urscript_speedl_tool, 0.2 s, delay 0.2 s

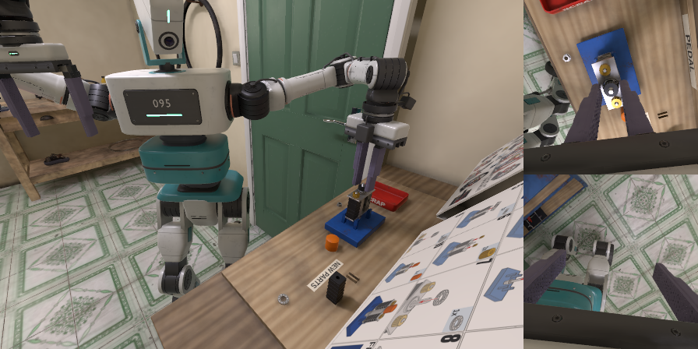R -446 151 504, 0 100 0, -100 0 6, 128. L 254 315 525, 0 100 0, 51 0 -86, 27. Camera 1309, -1 48 88, 100 2 0

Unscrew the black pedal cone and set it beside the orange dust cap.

speedl(in_tool([0.000, 0.000, 0.000, 0.00, 0.00, 0.00]), a=5) # right
rq_move(0) # right
speedl(in_tool([0.001, 0.002, 0.000, 0.02, -0.01, 2.07]), a=5) # left
rq_move(201) # left
